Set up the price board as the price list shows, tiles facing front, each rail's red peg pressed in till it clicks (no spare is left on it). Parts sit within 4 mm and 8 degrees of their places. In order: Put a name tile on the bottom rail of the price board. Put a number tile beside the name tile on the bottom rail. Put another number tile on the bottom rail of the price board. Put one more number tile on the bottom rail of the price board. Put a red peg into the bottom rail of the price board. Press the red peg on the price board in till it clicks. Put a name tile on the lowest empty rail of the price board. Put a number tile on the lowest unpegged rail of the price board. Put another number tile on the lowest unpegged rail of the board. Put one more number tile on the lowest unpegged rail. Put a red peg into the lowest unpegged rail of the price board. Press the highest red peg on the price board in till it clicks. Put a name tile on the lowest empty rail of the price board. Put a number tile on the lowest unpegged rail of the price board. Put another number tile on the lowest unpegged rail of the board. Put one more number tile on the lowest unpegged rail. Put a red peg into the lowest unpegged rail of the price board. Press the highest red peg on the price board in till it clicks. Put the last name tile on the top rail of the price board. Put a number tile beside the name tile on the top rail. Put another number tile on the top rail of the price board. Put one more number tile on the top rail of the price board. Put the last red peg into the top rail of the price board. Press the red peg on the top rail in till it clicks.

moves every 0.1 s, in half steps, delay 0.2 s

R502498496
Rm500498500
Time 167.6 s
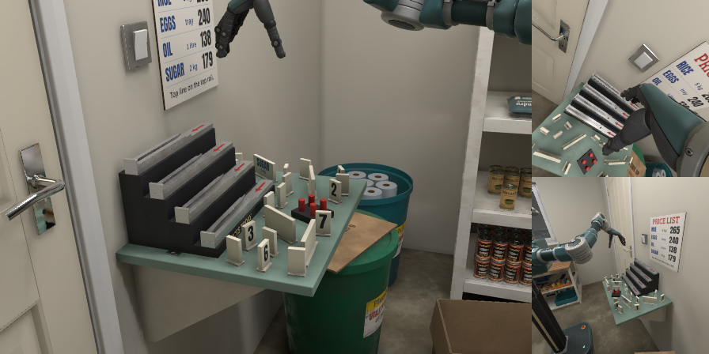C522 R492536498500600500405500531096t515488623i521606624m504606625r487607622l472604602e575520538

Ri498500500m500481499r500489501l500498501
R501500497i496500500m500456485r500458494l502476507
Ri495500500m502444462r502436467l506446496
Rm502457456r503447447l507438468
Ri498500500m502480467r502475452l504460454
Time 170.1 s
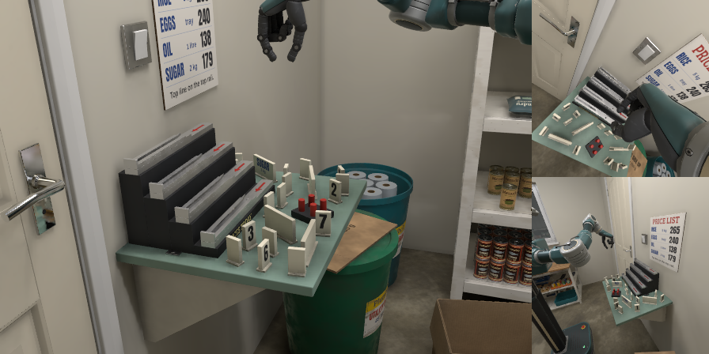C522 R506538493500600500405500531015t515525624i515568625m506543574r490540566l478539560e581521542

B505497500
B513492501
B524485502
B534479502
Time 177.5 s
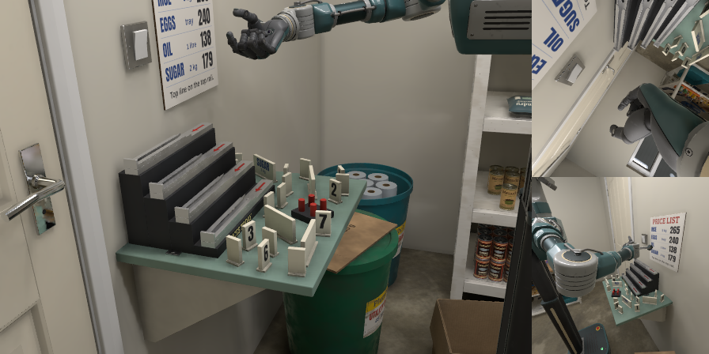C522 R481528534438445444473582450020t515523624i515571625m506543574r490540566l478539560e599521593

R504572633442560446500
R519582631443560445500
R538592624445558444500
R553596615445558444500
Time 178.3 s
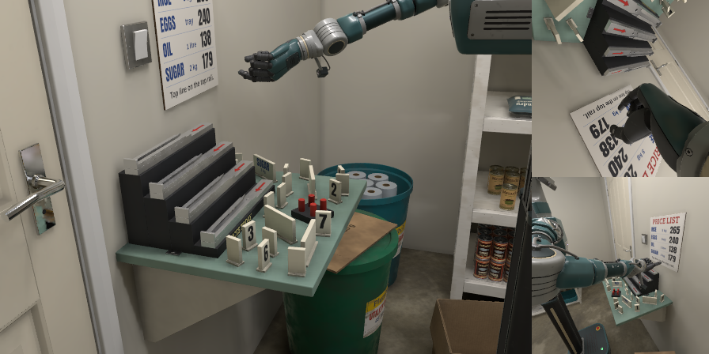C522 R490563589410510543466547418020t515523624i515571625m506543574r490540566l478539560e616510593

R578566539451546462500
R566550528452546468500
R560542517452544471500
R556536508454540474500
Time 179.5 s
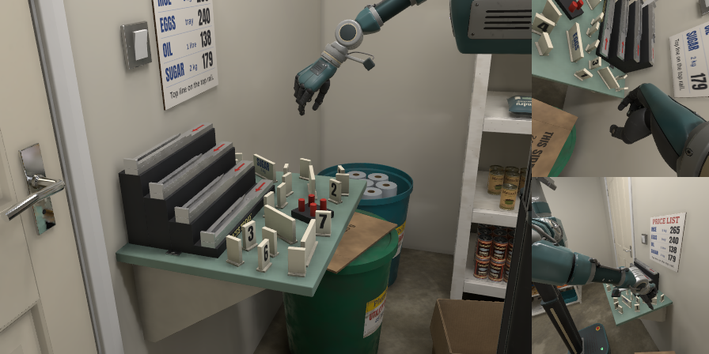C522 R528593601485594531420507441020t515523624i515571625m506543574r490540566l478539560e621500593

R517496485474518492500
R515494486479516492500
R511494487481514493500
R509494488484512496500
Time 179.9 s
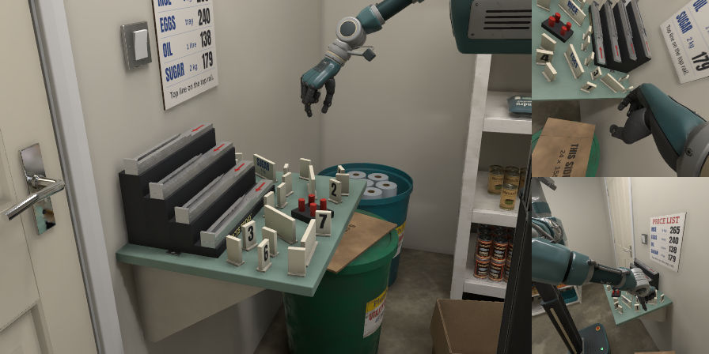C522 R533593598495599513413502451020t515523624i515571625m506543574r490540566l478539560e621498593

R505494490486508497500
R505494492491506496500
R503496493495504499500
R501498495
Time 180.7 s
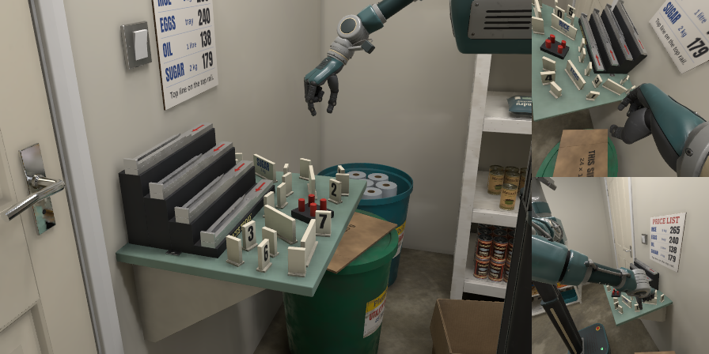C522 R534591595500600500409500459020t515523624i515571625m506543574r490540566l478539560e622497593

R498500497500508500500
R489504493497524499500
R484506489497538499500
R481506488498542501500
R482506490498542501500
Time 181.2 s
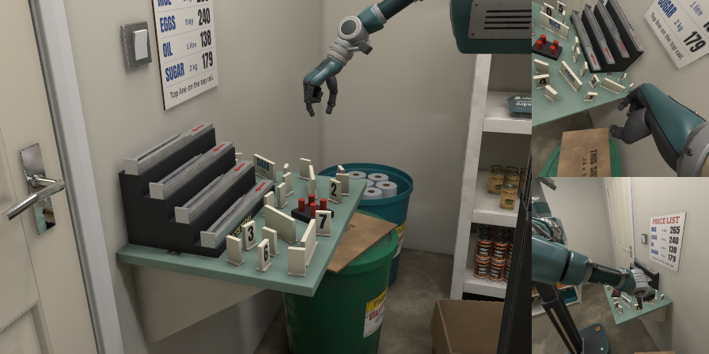C522 R533592594500600498404500473020t515523624i515571625m506543574r490540566l478539560e622498593

R483506487497540499500
R483506487498540501500
R481506488498540501500
R483506487497540502500
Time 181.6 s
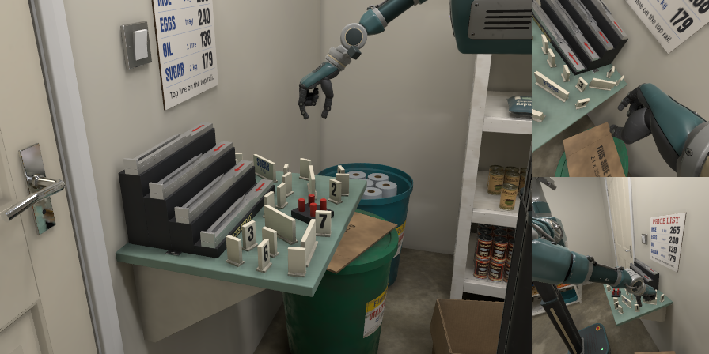C522 R529594593500600497400500501020t515523624i515571625m506543574r490540566l478539560e621499593

R483504487497540502500
R481508488498546501500
R475510485498560501500
R469512484498572504500
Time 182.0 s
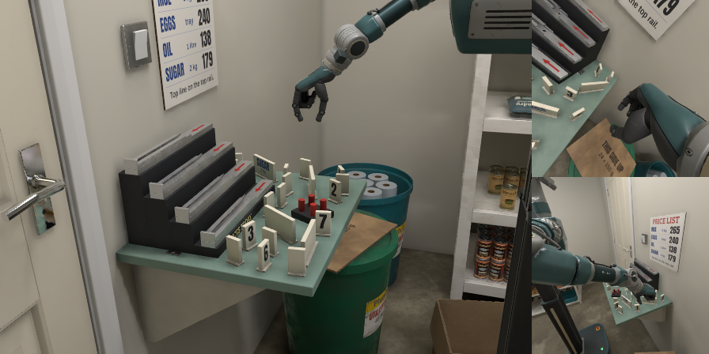C522 R525595591498600495404499530020t515523624i515571625m506543574r490540566l478539560e620504593

R466512483497578507500
R465512481500578507500
R465512481499578505500
R465514481499580505500
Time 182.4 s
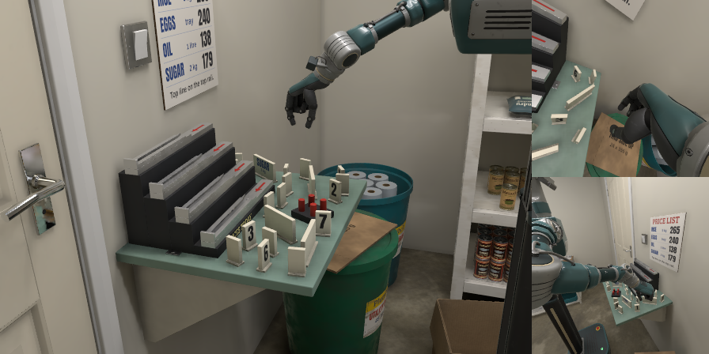C522 R518598588492600496432498573020t515523624i515571625m506543574r490540566l478539560e614520591

R465514481500580504500
R466516479502578503500
R464514480502578503500
R464514480503578505500
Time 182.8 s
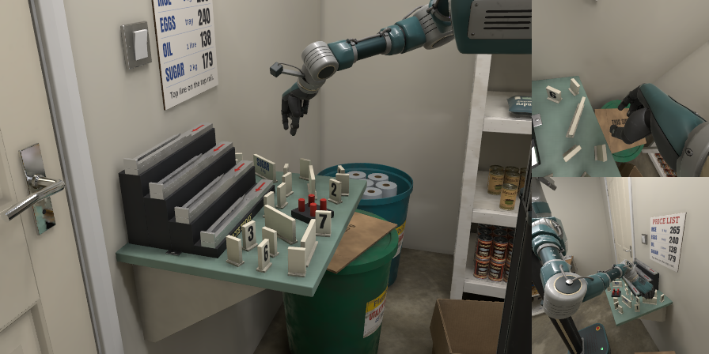C522 R510601585487599501481497598020t515523624i515571625m506543574r490540566l478539560e601543583

R464514480503578505500
R466516479503578505500
R464514480504578502500e396536430
R465514477504568502500e400498458
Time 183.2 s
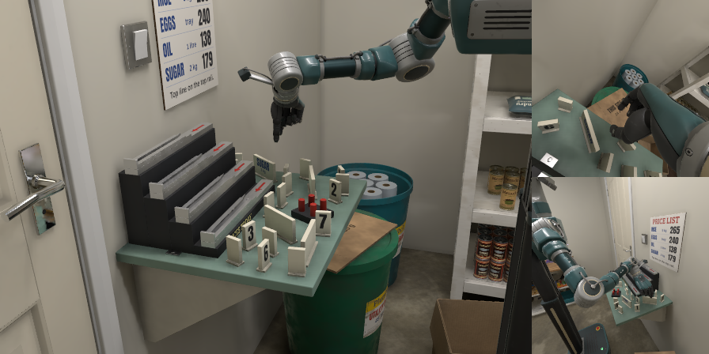C522 R503604582486598510536496593020t515523624i515571625m506543574r490540566l478539560e582557569

R473508483504550502500e416450511
R489506493503536501500e441442526
R496504500502530499500e454458514
R491506494500528500500e457472498
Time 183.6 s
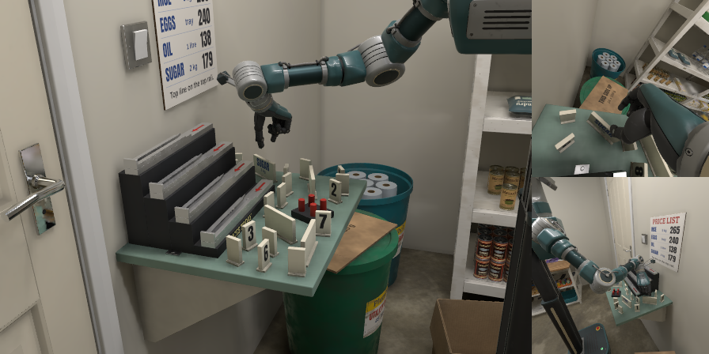C522 R497606579490598517569494572020t515523624i515571625m506543574r490540566l478539560e565552566

R488506491501526502500e458478493
R489516490501524502500e465490484
R493528492501518502500
R497524495500510500500
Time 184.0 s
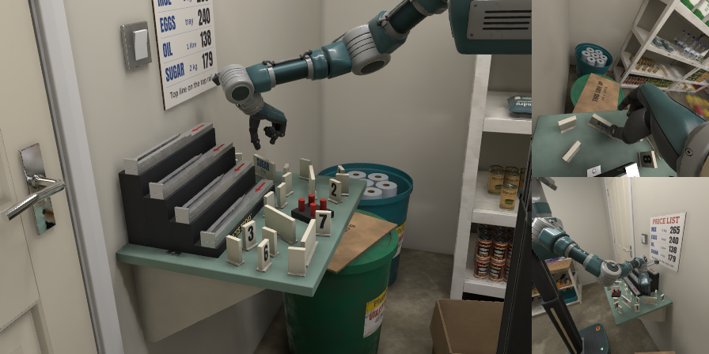C522 R495609578493598520582494557020t515523624i515571625m506543574r490540566l478539560e557548565

R501510497500504500500
hold
hold
hold
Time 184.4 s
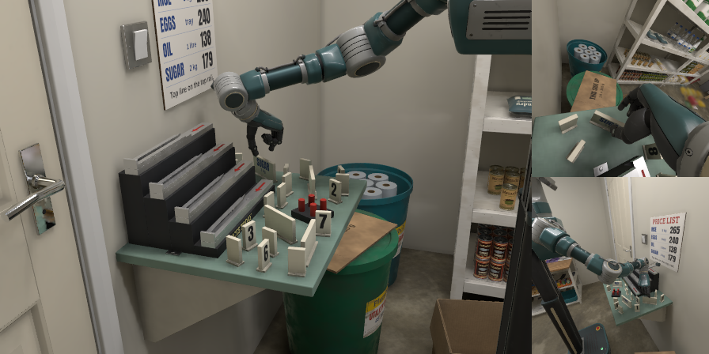C522 R495612578494598520584494553020t515523624i515571625m506543574r490540566l478539560e555549562

R501512497t500505500i499496500
R501526497503500501500
R501540497t500505500i500496500
R501542497t500504500i500495500
R501536497t500504500i500495500
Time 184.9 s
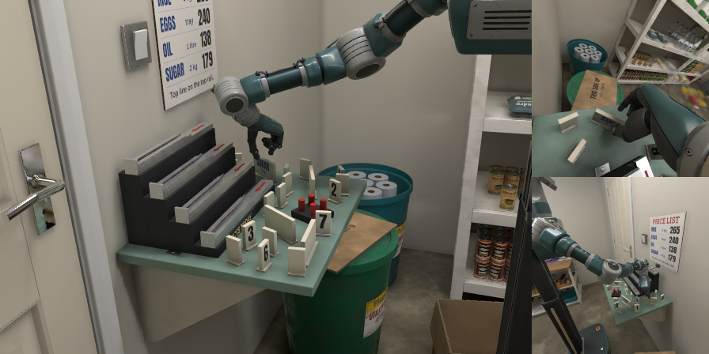C522 R494617578494598521584494553014t515527624i515568625m506543574r490540566l478539560e554550560

R502524499i500495500
R502510499t500504500i501495500
R503502498i501495500
Rt500504500i501495500
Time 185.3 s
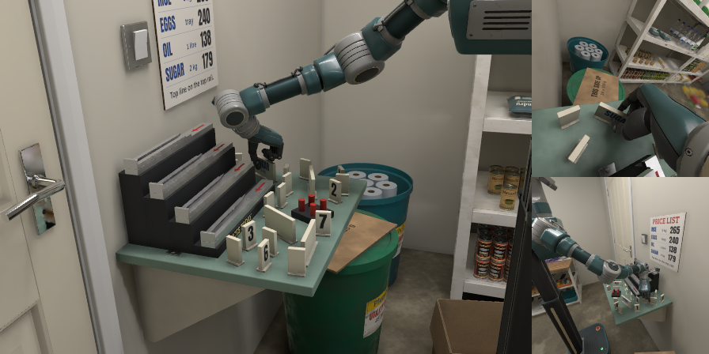C522 R494623578494598521584494553007t515531624i515563626m506543574r490540566l478539560e553552557

Rt500504500i500495500
Rt500504500i500495500
Rt500504500i500495500
Rt500501499i500498499
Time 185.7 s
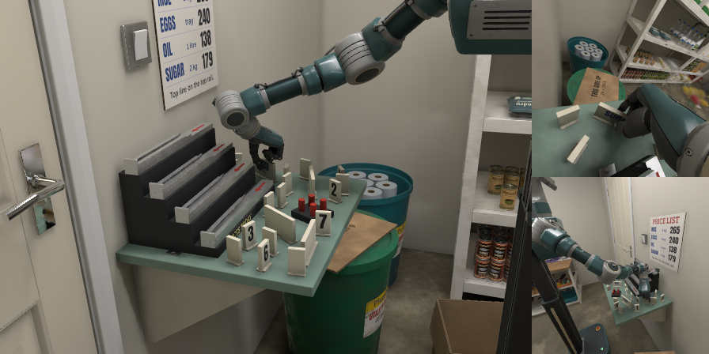C522 R494623578494598521584494553000t515535624i516557626m506543574r490540566l478539560e554552558

R501496497t500505498i501494497m500500499r500500499l501500499
R501480497t501509497i502490496m500500497r500500497l501500497
R501460495500498500500t501512496i502489496
R506438487500482500500m500500497r500500497l501500497
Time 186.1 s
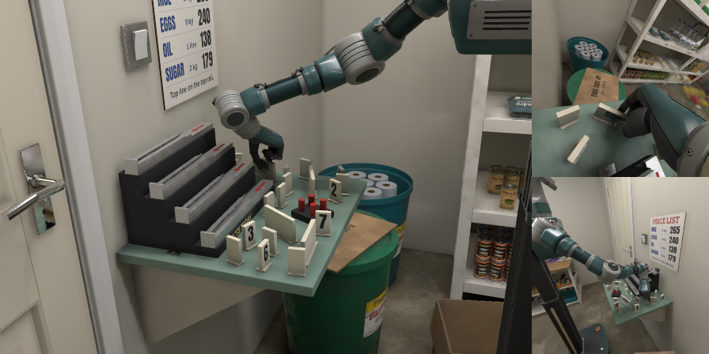C522 R494621578494598521584494553000t515535624i516555625m506543573r490540565l479539559e554551558

R511426472500464500500m500500497r500500497l501500497e537480550
R519426458502444499500m500500497e547476558
R523434449502430499500m500500497r500500497l500500498e551474558
R524442443500422500500m500500497r500500497l500500498e552470555
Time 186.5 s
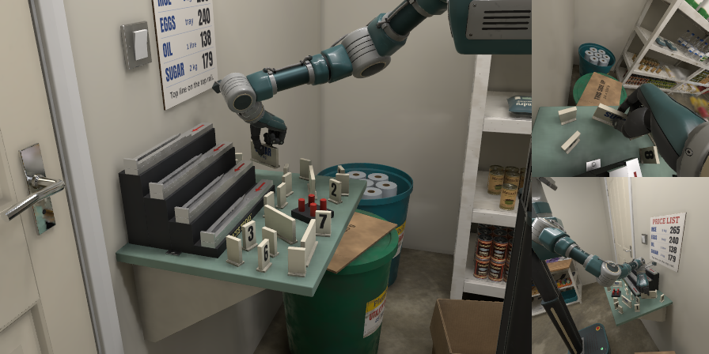C522 R496608573489597519570494571000t515536624i516555625m506544570r490540562l479539555e561548567

R521444443500422500500
R516450446500422500500t502510497m500500497r500501497l500501498
R513462448500422500500
R505476450500422500500m500500497l500501498
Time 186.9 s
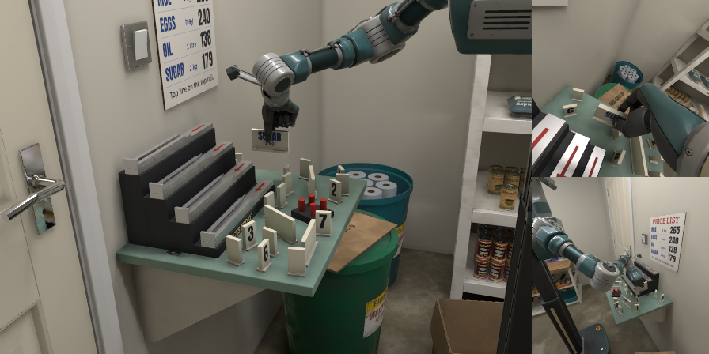C522 R500596562480597511522493597000t515536624i516555625m506544567r490540559l479539553e571542578

R499492452500422500500e537464534
R490510457500422500500m500501498r500501499l500501499e534466529
R483522461500422500500e533470524
R477532462500420500500e530476519
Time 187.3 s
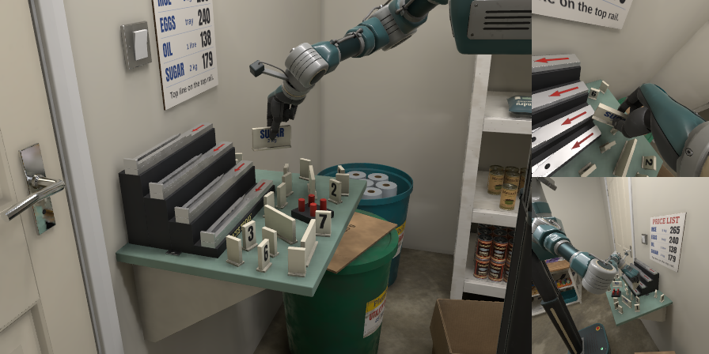C522 R500594552477597500467492594000t515536624i516555625m506544564r490541557l478541551e578535584

R474538462501420502500r499501499l500501500e525480515
R473542463499422503500e516484511
R473544467498426501500e507486508
R480544475498444501500e499496503
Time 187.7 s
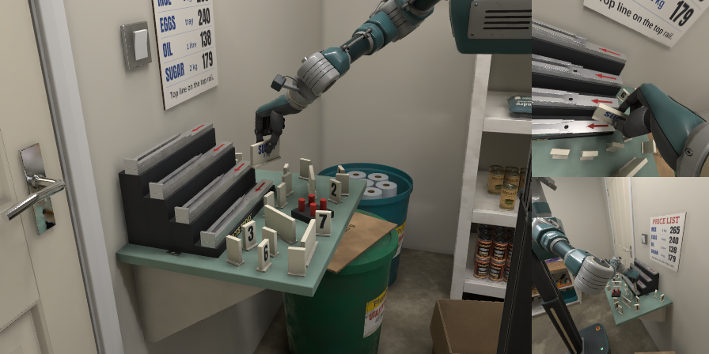C522 R495602544481597489422492562000t515536624i516555625m506545563r490542556l478542551e583531587

R488540484498466501500e496504498
R495526491e496504498
Re499502498
R499498498501500502500
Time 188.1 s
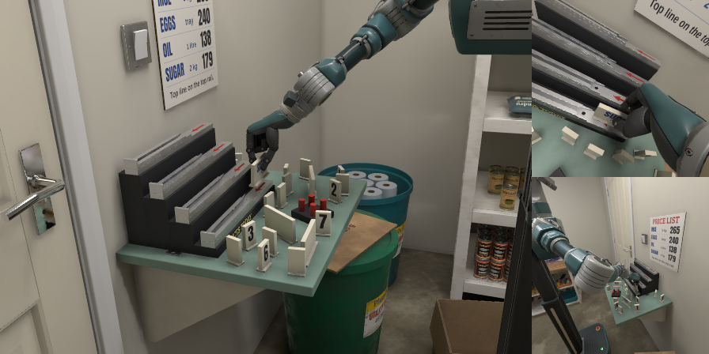C522 R492610540485597483408492537000t515536624i516555625m506545563r490542556l478542551e582531587

hold
hold
R502500499
hold
hold
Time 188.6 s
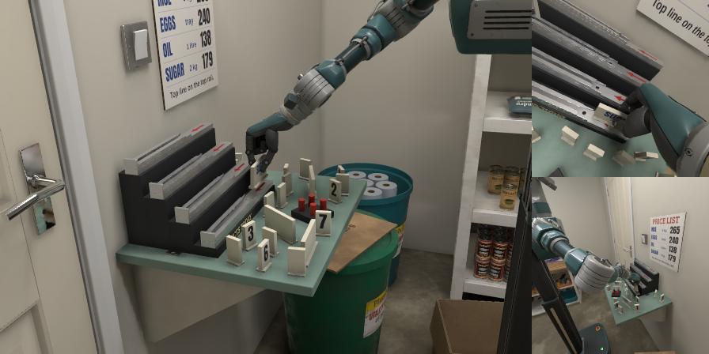C522 R492610541484597483408491537000t515536624i516555625m506545563r490542556l478542551e582531587

R498506497501504497500
R496514493501506495500
R491518482500506493500
R489516474501506495500
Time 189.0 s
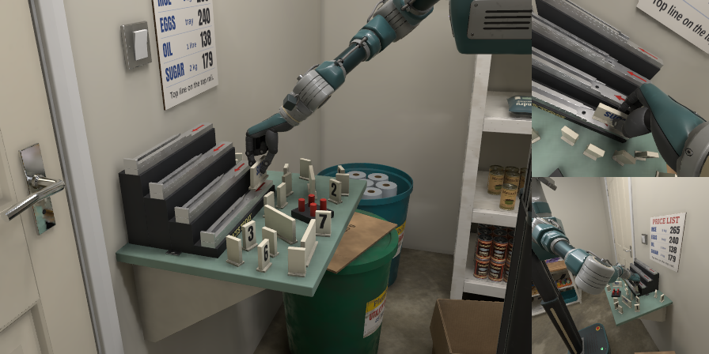C522 R491612540485598484408493539000t515536624i516555625m506545563r490542556l478542551e581532586

R492510475501504497500
R495506480
hold
hold
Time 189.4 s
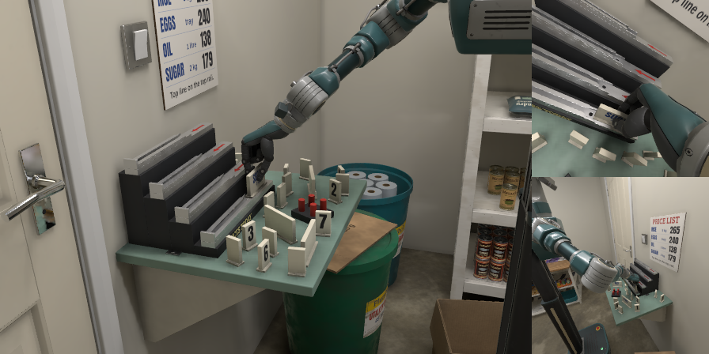C522 R489614536488598484409495542000t515536624i516555625m506545563r490542556l478542551e577536583

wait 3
R501500497
hold
hold
R501500497t502508498i501493498r500501500
R500500496t500503499i500498499r500501500
Rt500499500i500501500r500499500
Rt500499500i500501500r500499500
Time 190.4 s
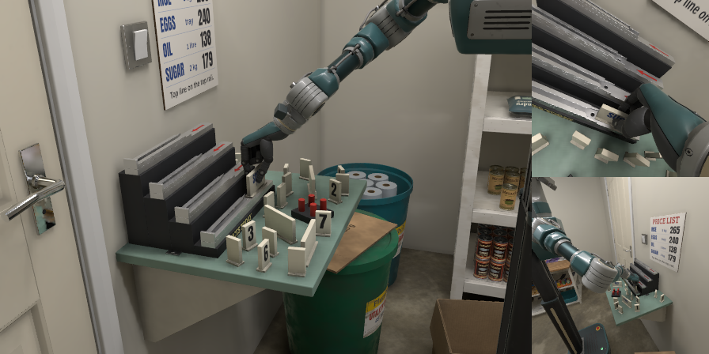C522 R489614536488598484409495542000t515536624i516556625m506545563r490543556l478542551e576536583

Rt500498500i500502500
Rt501498500i500502500
R501498497t500494500i499507500m500500502r500500501l500499501
R502492499t500489500i499512500m500499505r500498503l500500503
R502480499i499512500m500499504r500499506l500499504
R506466506502496499500m500499507r500499504l501498506
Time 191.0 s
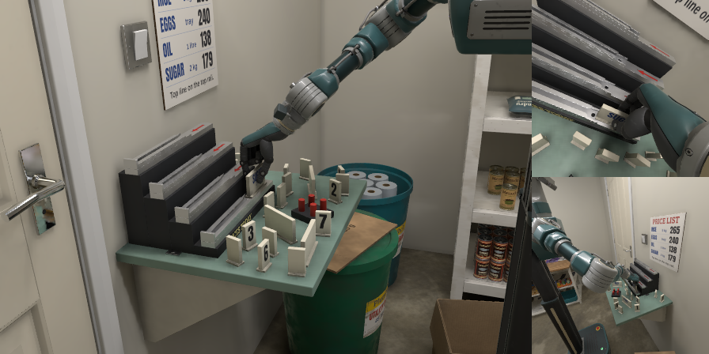C522 R489614535488598484409495542007t515531624i516561625m506545564r490542557l478541552e576536583

R522454521502476496500r500500503
R541448545506454494500m500500505r500500502l501500502e545416547
R555454560509438495500r500500502l500500502e557402547
R559466562509434495500m500500502r500500502
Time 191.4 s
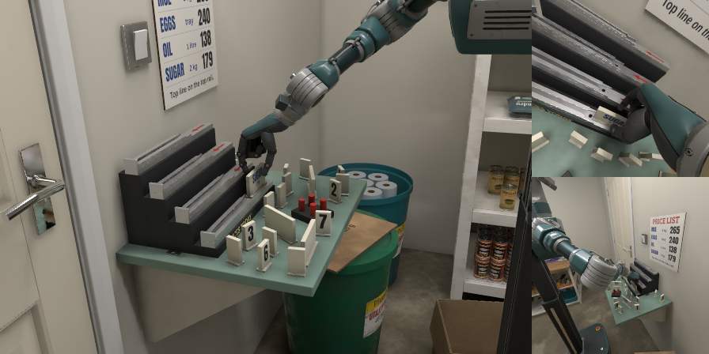C522 R492607539491598484405496531019t515523624i515571625m506543571r490540562l478539558e581527589

R552478555507440496500r500500502
R539488544506452499500m500500501r500500502
R533496536506460499500r500500502l501499501
R534498533506462499500
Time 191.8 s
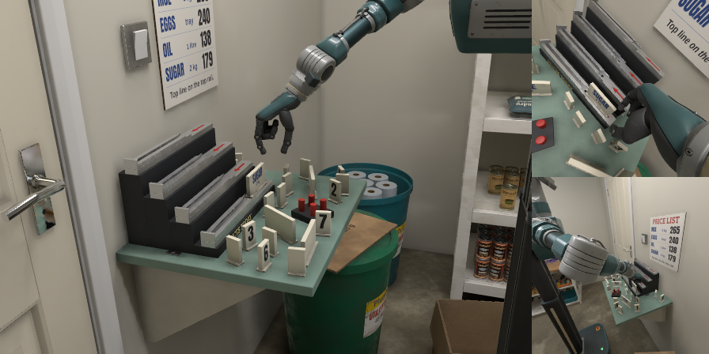C522 R503601551500599488401498489020t515523624i515571625m506543574r490540564l478540559e590511594

R531502532506464499500
R530506531506466499500
R529510529507468500500
R530510526505466501500e533520501
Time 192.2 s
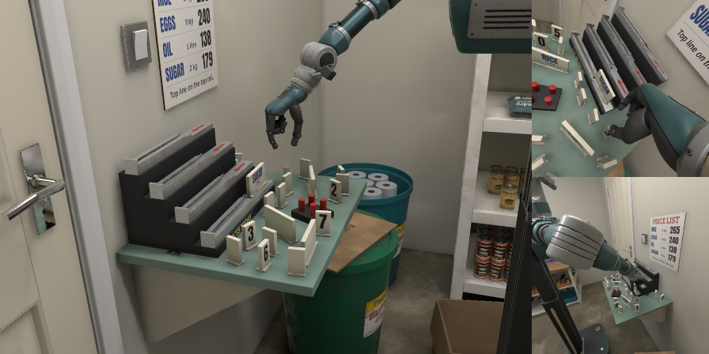C522 R509602559503600493407500464020t515523624i515571625m506543574r490540566l479539560e591503595

R533512527505464501500e532530499
R543520540507452500500e531534497
R551530549508444502500e524528497
R543536540507456503500e510526497
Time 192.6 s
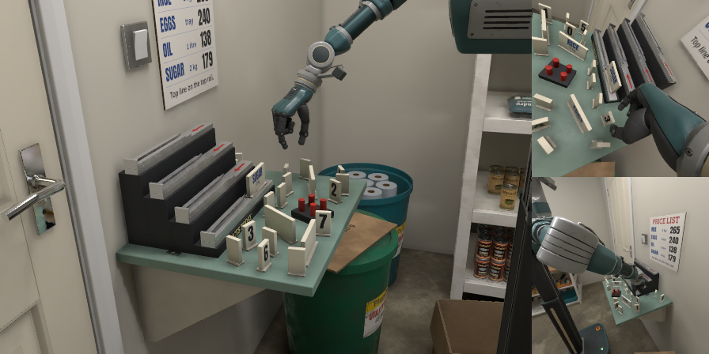C522 R515604566503600498418501443020t515523624i515571625m506543574r490540566l479539560e597508595

R521536520504474502500
R507524503
hold
hold
